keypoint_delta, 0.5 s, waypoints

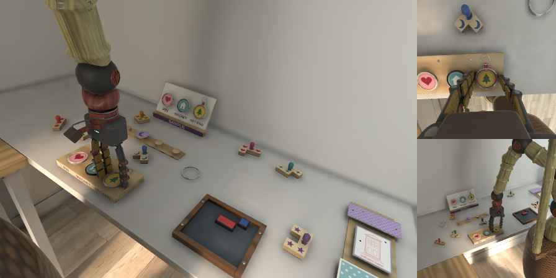R -213 467 502, 0 100 0, 85 0 -53, 64. Base. Camera 1312, 5 55 84, 100 -10 0

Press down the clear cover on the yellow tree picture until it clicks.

R500493500508499494492499504 B500500500
